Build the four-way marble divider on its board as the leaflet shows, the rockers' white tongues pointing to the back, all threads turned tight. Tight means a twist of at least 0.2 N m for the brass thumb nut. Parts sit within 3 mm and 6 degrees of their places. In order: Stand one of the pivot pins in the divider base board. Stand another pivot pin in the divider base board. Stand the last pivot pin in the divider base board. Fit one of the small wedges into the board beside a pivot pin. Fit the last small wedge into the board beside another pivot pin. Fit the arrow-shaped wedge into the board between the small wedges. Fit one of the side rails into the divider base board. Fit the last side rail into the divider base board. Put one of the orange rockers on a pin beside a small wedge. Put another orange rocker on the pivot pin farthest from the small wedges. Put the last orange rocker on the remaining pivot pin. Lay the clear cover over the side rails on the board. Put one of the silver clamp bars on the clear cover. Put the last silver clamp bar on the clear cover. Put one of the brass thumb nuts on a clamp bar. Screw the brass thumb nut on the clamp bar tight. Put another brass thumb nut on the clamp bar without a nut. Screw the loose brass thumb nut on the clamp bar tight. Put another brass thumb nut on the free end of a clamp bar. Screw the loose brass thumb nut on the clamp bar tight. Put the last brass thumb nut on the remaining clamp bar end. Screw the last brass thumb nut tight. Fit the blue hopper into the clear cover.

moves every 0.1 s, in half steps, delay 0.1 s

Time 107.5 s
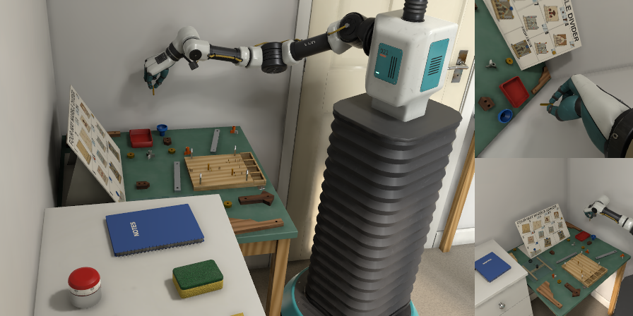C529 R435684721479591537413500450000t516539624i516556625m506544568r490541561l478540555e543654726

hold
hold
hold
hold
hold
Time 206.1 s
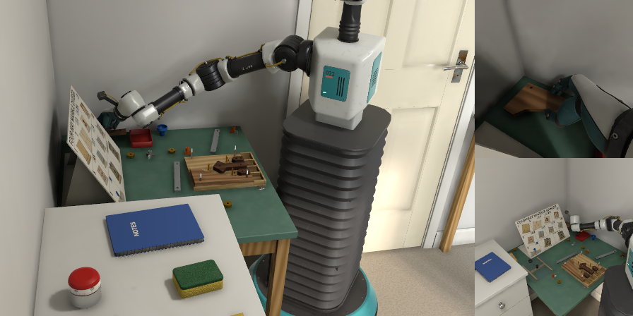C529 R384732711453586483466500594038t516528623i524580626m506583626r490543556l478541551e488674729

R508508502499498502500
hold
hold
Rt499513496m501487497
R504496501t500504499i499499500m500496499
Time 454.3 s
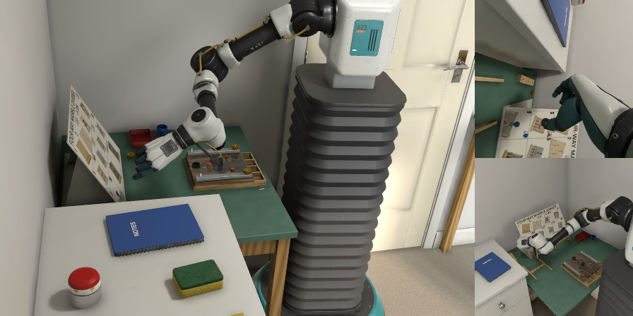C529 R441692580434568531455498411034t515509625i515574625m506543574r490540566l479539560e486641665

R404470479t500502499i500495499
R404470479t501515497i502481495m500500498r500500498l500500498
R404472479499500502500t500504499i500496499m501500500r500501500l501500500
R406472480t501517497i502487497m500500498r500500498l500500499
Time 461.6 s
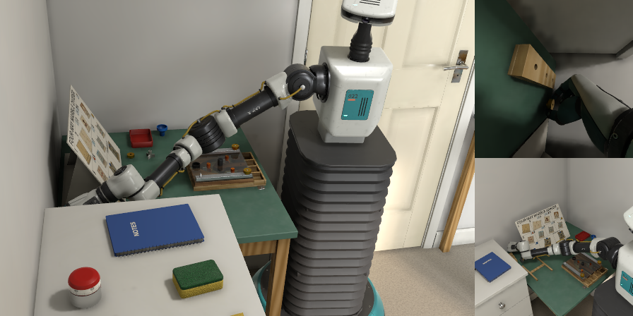C529 R392735572434568531455497411010t515529625i515566626m506543573r490540565l479539559e488689638

Rm500500497r500500497l500500498
Rt500510498m500500497r500500497l500500498
Rm500500497r500500497l500500498
R504494501
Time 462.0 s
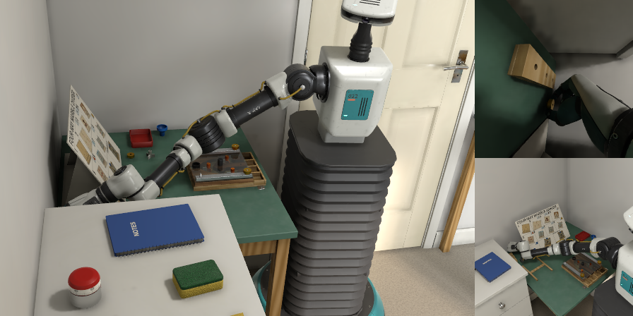C529 R392735572434568531455497411010t515529624i516565626m506544569r490540561l479540556e488689638

Rm500500497r500501497l500501498
hold
Rm500500497r500501498l500501498
hold
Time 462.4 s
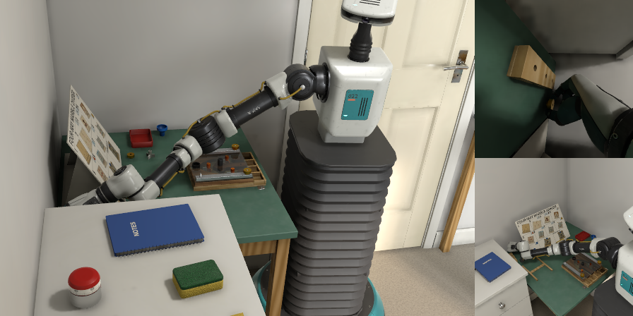C529 R392735572434568531455497411010t515529624i516565626m506544566r490541558l479541553e488689637

R505490504m500501498r500501498l500501498
R503478503e504488495
R503460503497500501500e506472494
R503442503t501510498m500501499r499502499e508458490
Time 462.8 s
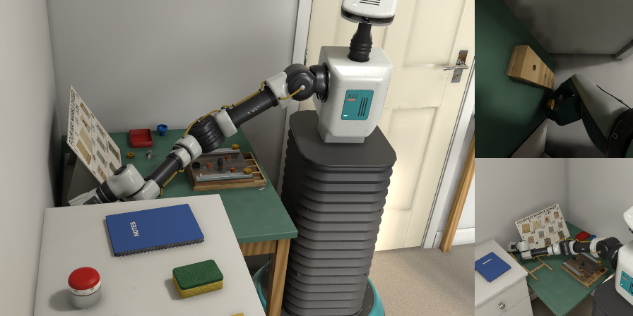C529 R392734572434568531455497411010t515529624i516565626m506544564r490542556l478542551e487688638

R504434506e506452494
R504442506e508456488
R505448504e511458487
R505454504e512458483
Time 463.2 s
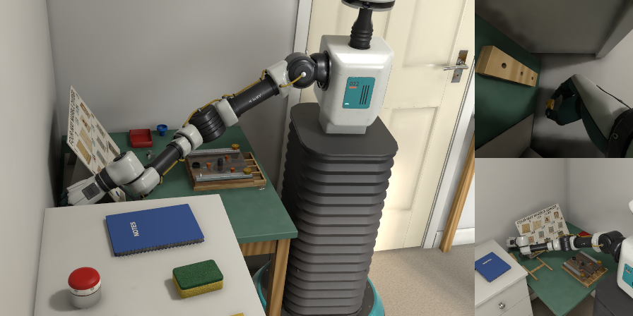C529 R392723572434568531455496411011t515529625i516565626m506545563r490543556l478542551e488679638

R504448501e512456483
R503452503e512456483
R506454502e513456481
R505464504502500501500e514460475
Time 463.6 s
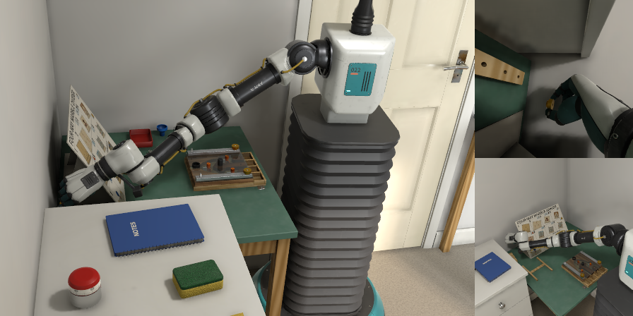C529 R392714572434569531455496411011t515529625i516565626m506545563r490543556l478542551e490670636

R505480504
hold
hold
hold
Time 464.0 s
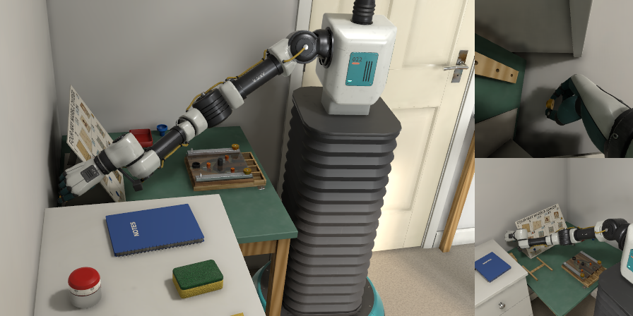C529 R392711572434568531455497411011t515529625i516565626m506545563r490543556l478542551e492665634

hold
hold
R532496506
R560500509
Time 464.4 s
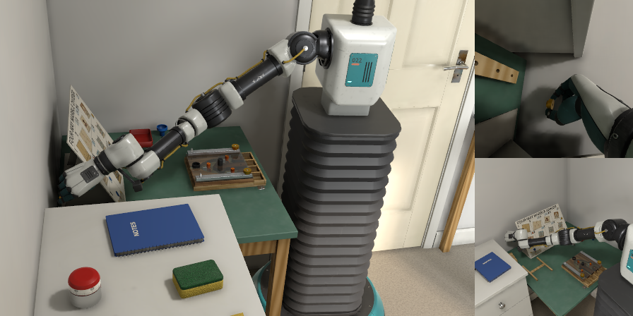C529 R392710572434568531455497411011t515529625i516565626m506545563r490543556l478542551e491665634

R588506514
R599508518
R610514523
R613518528
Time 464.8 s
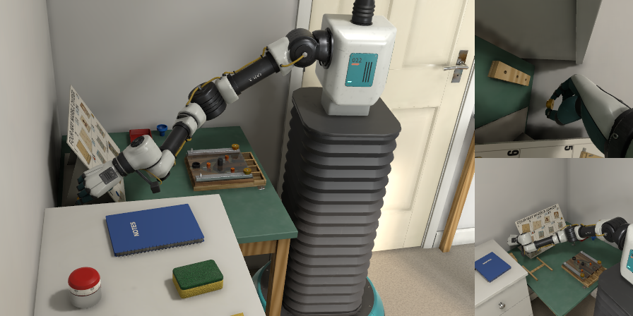C529 R406712574433568531455497411011t515529625i516565626m506545563r490543556l478542551e487664650

R610522531
R610524531
R610522531
R611520534501502498500
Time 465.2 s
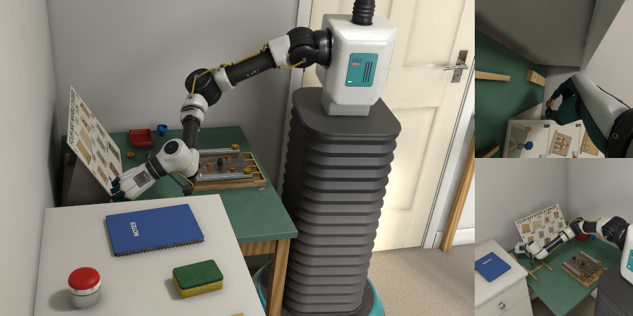C529 R428717579433568531455496411011t515529625i516565626m506545563r490543556l478542551e483659662

R608518537
R607514539
R607512541
R608508542
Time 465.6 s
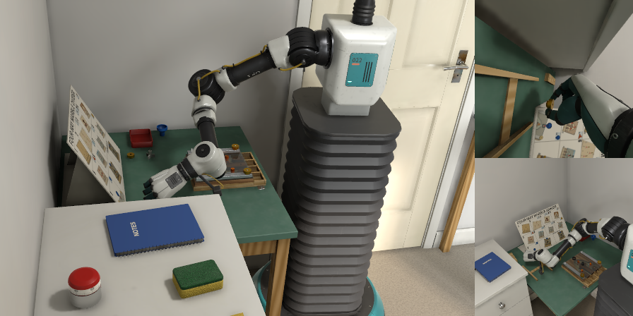C529 R449721587434568531455496411011t515529625i516565626m506545563r490543556l478542551e487664670

R606508543
R606508543
R608510544
R607510541
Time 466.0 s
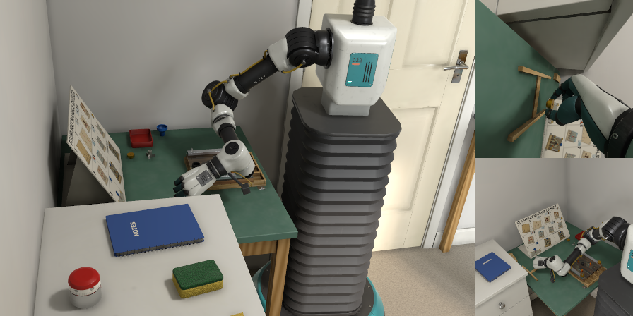C529 R470724595434568531455497411011t515529625i516565626m506545563r490543556l478542551e499678680

R597516538
R584526534
R554536522
R525540508501500498500
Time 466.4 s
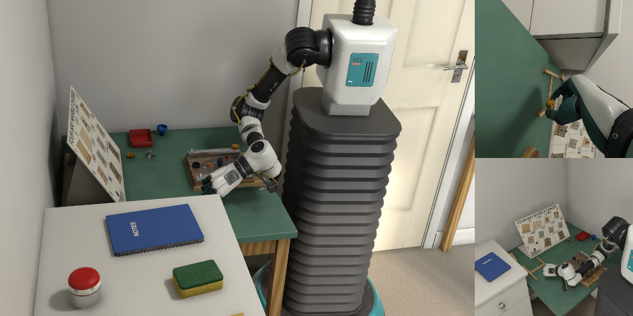C529 R489727603434568531454497411011t515529625i516565626m506545563r490543556l478542551e523692689

R506532500
R501518498
R501508498
R503504499
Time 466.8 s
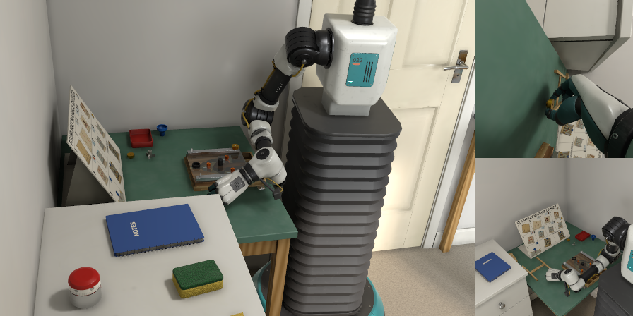C529 R492734604434569531454497411011t515529625i516565626m506545563r490543556l478542551e530694690

hold
hold
hold
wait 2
R501500496
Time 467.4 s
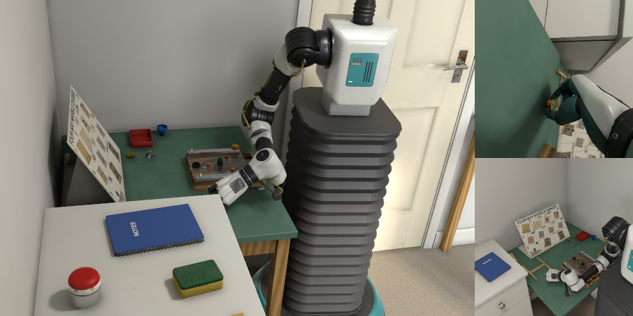C529 R492735604435569531454497411011t515529625i516565626m506545563r490543556l478542551e530694690

R499500496
hold
hold
hold
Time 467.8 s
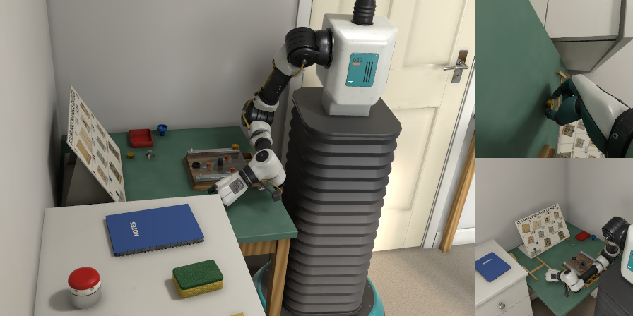C529 R492735604435569531454497411011t515529625i516565626m506545563r490543556l478542551e530694689

Rt501506499i500495499
R503498499t500501500i500499500
Rt500498500i500502500
Rt500496500i501504500
Rt500492499i500507499m500499502r500499502l500499501
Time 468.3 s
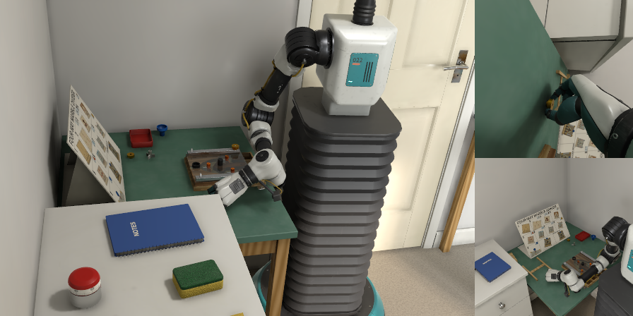C529 R492735604435569531454497411013t516528625i516566626m506545563r490543556l478542551e530694689

Ri500505500m500498506r500498504l501498503
Rt500497500i499502500m500498507r501497505l501497504
Rm500499507r500499506l501499505
Rm500500506
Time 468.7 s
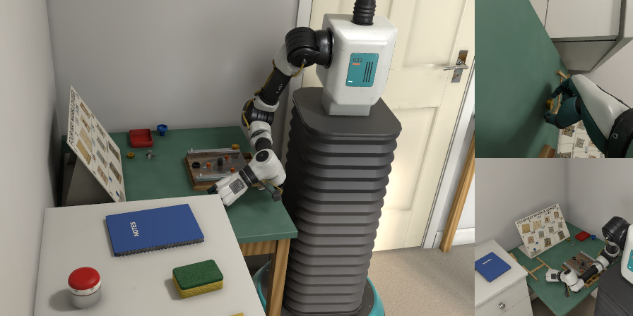C529 R492735604435569531454497411022t515521624i516572626m506543568r490541559l479540554e530695689

Rr500500503l500499502
Rr500500502l500500502
Rr500500502
Rr500500502
Rl500500501
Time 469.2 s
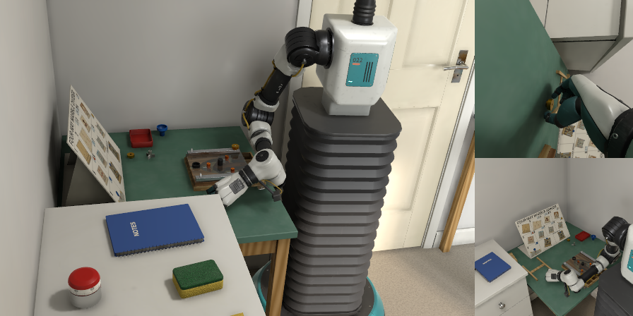C529 R492735604435569531454497411021t515522625i515572626m506543574r490541565l478539559e530695689

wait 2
R501490498e498492499
R501476496e498478499
R501456496e498462499
R503444499e497452501
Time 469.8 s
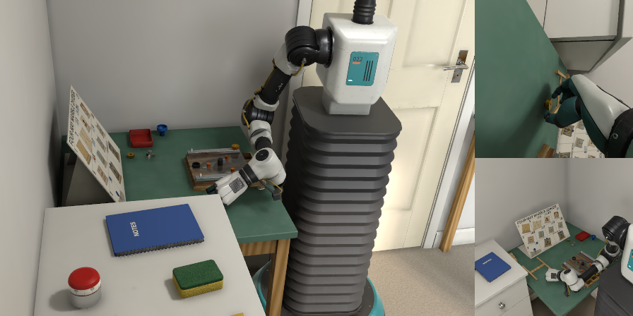C529 R492733604435569531454497411021t515522625i515572626m506543574r490541566l478539559e530693689

R502440501e496450501
R502448501e497452501
R503454499e500454500
R503454499e500454500
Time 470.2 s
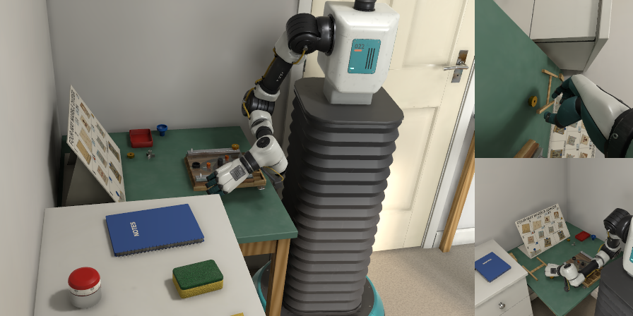C529 R492722604435569531454497411021t515522625i515572626m506543574r490541566l478539559e530684689

R503454499e500454500
R503458499e500454500
R503468499e503456499
R503482499
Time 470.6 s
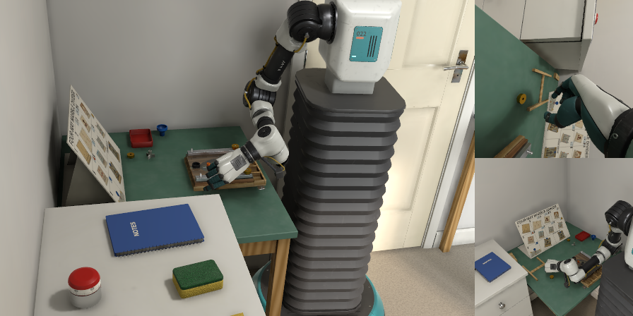C529 R492714604435569531454497411021t515522625i515572626m506543574r490541566l478539559e530675689

hold
hold
R501496498
hold
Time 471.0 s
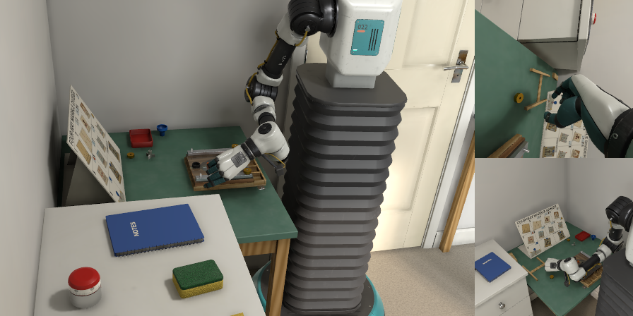C529 R492712604435569531454497411021t515522625i515572626m506543574r490541566l478539559e531672689

hold
Rt500499500i500501500m500500501
Rt499493501i501509501m499501510
Rt499481501i502518501m498509530
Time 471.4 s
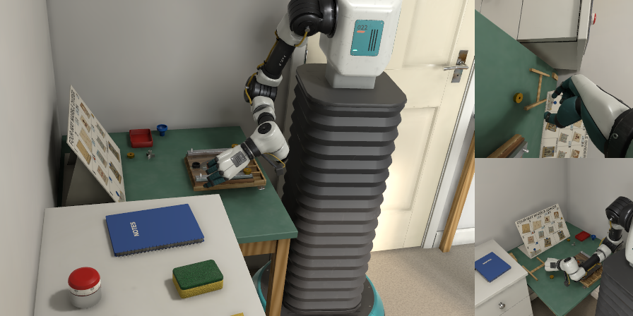C529 R492712604435569531454497411022t515521625i515573626m506543575r490541566l478539559e531672689

Rt500472499i505527499m498536546
Rt500474497i506522498m500558538
Ri506514498m502546519
Ri504507499m502527503
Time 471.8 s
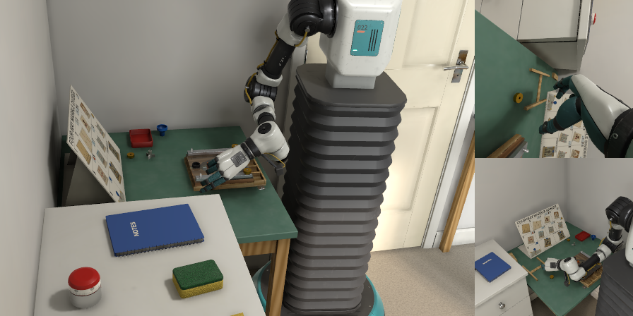C529 R492712604435569531454497411087t515492624i521601625m505587625r490541566l478539559e531672689

Rm501512500
hold
hold
hold
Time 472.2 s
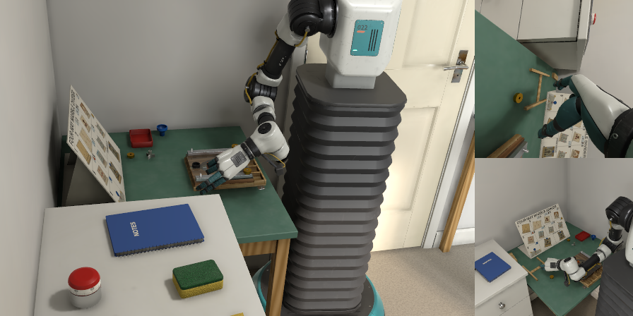C529 R492712604435569531454497411096t515488623i524604625m506606625r490541566l478539559e531672689

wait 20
R499504497494512487500t500512502i500493501m500493500
R497512497484528472500t500517502i500488501m500488500
R492518498473540460500t500515501m500488500
R492524499466548455500t500510500m500488500
R492526504460550455500t500510500i500494499m500488500
